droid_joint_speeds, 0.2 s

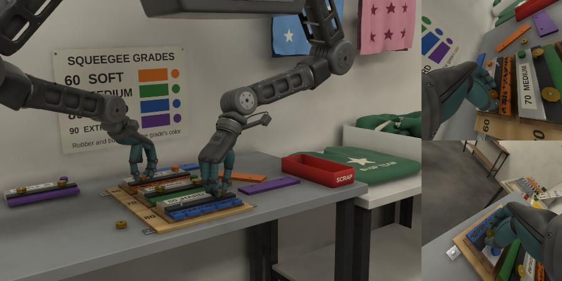R joints 10 44 -92 122 23 -43 -24, 52 -18 901, 1 0 -100, -28 96 0, 17, tips 16 30 124, 23 63 125, 7 61 125, -10 41 57. L joints 18 48 -75 114 26 -36 6, 287 66 901, 1 0 -100, -42 91 0, 30, tips 15 -24 124, 24 -69 125, 7 -69 125, -10 -40 66. Torso joints 575. Base. Camera -773 578 1236, 80 -56 -21, -58 -82 -3

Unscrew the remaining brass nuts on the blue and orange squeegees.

[0.88, -0.37, -0.56, -0.20, 1.32, -0.38, -1.46, 0.98, 0.000, 0.000, 0.000, 0.000, 0.000, 0.000, 0.000, 0.000, 0.000, 0.000, 0.000, 0.000, 1.13, -0.06, -0.94, -0.33, 2.03, 0.18, -2.24, 0.68, 0.000, 0.000, 0.000, 0.000, 0.000, 0.000, 0.000, 0.000, 0.000, 0.000, 0.000, 0.000, 0.000, 0.000, 0.000, 0.00]
